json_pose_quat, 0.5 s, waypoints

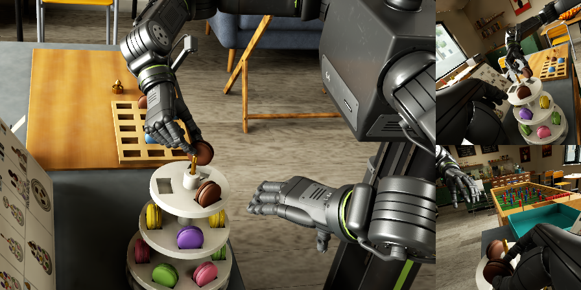R 428 144 253, -66 40 -64, 50 86 3, 11, tips 13 22 105, 13 54 105, 6 37 55, -8 35 48, -18 35 44. L 336 376 298, -3 -36 -93, -66 71 -25, 81, tips 13 10 103, 18 -89 104, 3 -90 105, -11 -90 102, -24 -88 86. Base. Camera 616 906 804, -24 -79 -57, -97 19 14
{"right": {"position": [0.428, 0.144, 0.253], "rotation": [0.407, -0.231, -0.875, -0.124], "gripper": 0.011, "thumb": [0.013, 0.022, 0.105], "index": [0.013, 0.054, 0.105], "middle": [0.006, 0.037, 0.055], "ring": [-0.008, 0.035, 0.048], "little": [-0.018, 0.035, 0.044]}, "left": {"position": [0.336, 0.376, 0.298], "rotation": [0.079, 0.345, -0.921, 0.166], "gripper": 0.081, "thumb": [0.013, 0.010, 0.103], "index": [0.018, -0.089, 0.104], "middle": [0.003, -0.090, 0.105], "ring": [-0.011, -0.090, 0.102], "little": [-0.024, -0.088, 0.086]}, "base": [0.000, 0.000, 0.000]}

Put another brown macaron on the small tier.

{"right": {"position": [0.428, 0.146, 0.247], "rotation": [0.414, -0.234, -0.870, -0.131], "gripper": 0.000, "thumb": [0.014, 0.030, 0.103], "index": [0.014, 0.047, 0.103], "ring": [-0.008, 0.036, 0.048], "little": [-0.018, 0.034, 0.044]}, "left": {"position": [0.337, 0.375, 0.298], "rotation": [0.078, 0.349, -0.919, 0.168]}, "base": [0.000, 0.001, 0.000]}
